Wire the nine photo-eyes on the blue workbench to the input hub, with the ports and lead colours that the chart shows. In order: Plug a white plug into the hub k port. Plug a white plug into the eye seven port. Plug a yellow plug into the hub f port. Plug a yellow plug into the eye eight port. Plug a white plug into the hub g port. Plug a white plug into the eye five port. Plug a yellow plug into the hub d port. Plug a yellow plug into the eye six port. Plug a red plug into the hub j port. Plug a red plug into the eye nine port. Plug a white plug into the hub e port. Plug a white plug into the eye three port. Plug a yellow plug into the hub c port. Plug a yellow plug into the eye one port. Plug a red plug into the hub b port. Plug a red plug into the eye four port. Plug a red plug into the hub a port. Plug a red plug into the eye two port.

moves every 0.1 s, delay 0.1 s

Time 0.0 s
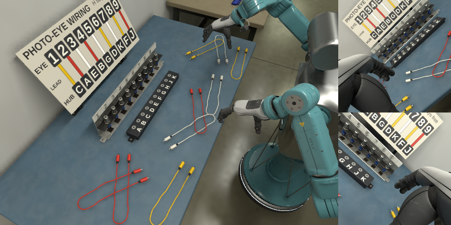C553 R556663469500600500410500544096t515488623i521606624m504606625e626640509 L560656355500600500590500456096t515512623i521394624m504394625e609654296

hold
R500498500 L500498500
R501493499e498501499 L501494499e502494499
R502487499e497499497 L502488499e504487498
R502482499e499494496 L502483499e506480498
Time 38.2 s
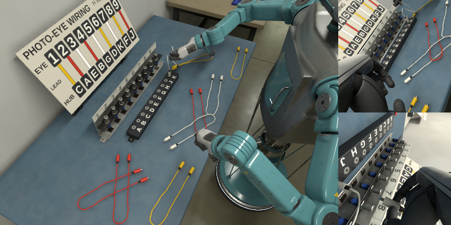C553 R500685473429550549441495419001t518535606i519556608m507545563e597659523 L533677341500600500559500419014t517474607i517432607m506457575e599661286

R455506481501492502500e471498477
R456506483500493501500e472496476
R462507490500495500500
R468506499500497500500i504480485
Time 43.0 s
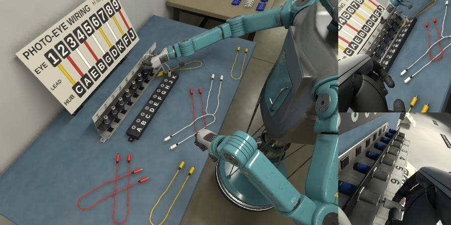C553 R470693470417539540452486413001t515535606i518556609m507545562e585666505 L533677341500600500559500419014t517474607i517432607m506457575e598661286

R501498500i505479485
R500495500
R500493500t504520489i504480486
R500495500t504516492i504483490m500501499
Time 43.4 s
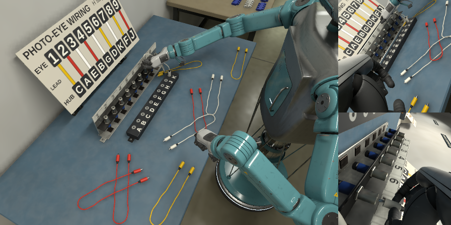C553 R471691470417539540452487413001t515535606i519556609m507545562e585665506 L533677341500600500559500419014t517474607i517432607m506457575e598661286

Rt503512494i503487492
Rt502510495i502489493
hold
Rm500499501
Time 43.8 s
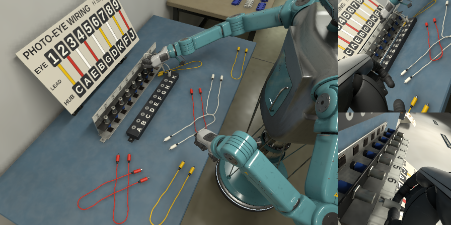C553 R471691470417539540452487413002t516535606i518557609m507546562e584665506 L533677341500600500559500419014t517474607i517432607m506457575e598661286

hold
R500500500501500500500
R499502499
R499504499502500500500
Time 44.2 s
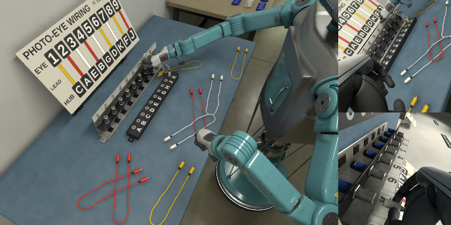C553 R470691470417539540452487413001t516535606i518557609m507545562e584665505 L533677341500600500559500419014t517474607i517432607m506457575e598661286

R500506500
R500506500
R500505500
R500505500
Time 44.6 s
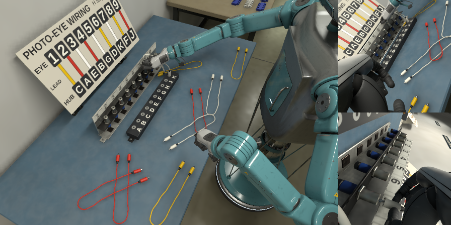C553 R470693470417538541452488413001t515535606i518557609m507545562e584666504 L533677341500600500559500419014t517474607i517432607m506457575e598661286

R500505501t503512494i503486491
Rt503514493i503484490
Rt504516491i504482488
Rt504518490i504481487
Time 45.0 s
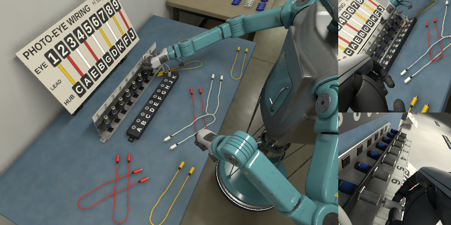C553 R470693470417538541452488413001t514535605i519557609m507545562e584666504 L533677341500600500559500419014t517474607i517432607m506457575e598661286

R501504501t505521488i504478484
R501501501
R501498501
R500495500
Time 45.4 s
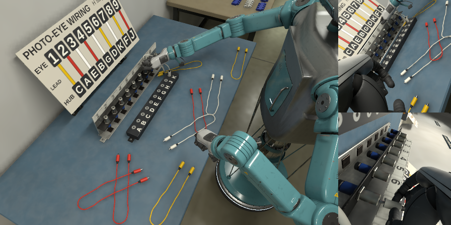C553 R470693470417538541452489413000t514535605i519556608m507545562e584666505 L533677341500600500559500419014t517474607i517432607m506457575e598661286

R500493499t504518491i503482488
R500495499t504514494i502485491m500501499
Rt504510496i502489494
hold
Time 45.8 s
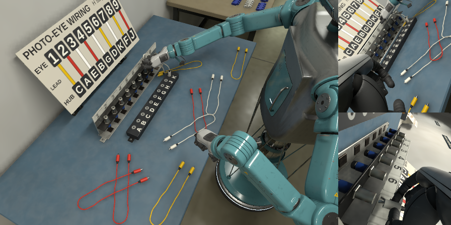C553 R470691470417538541452488413001t515535606i522556609m507546562e584665505 L533677341500600500559500419014t517474607i517432607m506457575e598661286

Rt504511495i499489493
hold
hold
hold
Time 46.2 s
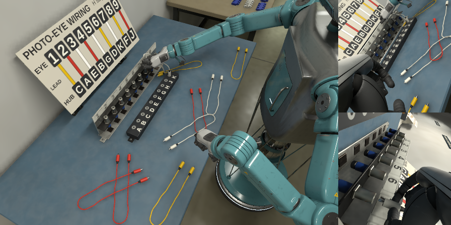C553 R470691470417538541452489413002t517534606i518557609m507546562e584665505 L533677341500600500559500419014t517474607i517432607m506457575e598661286

Rm500499501
hold
R500500500502500500500
R499501501504500501500
R499502500505500502500
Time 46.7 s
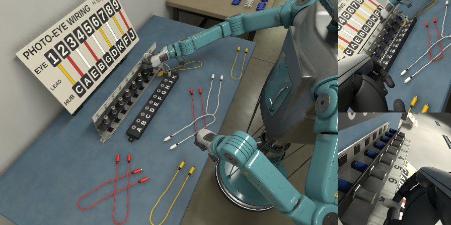C553 R470691470417537542452490413001t517534606i518557609m507545562e584665505 L533677341500600500559500419014t517474607i517432607m506457575e598661286

R500504500504500502500
R500505500
R500505501
R500505501
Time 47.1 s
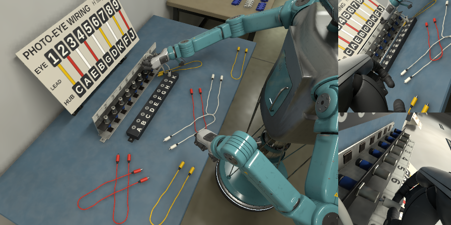C553 R470692470416533543452493412001t517534606i518557609m507545562e584666504 L533677341500600500559500419014t517474607i517432607m506457575e598661286

R500505501
Rt502513493i503486491
Rt503515492i504484490
Rt503517490i504482488
